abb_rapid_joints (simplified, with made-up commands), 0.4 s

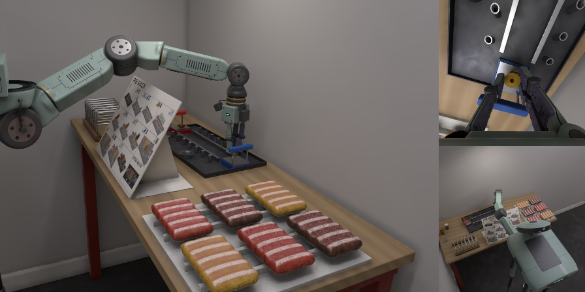R joints -21 120 127 60 45 79 -139, 874 -30 56, 0 0 -100, 90 43 0, 27. Torso joints 613. Base. Camera 272 -1135 505, 42 84 -34, 90 -43 5
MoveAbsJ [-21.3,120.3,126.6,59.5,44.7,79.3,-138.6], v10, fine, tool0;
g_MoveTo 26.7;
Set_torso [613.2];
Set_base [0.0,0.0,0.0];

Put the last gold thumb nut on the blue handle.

MoveAbsJ [-21.5,119.7,127.0,60.1,45.0,78.2,-139.3], v30, fine, tool0;
g_MoveTo 0.9;
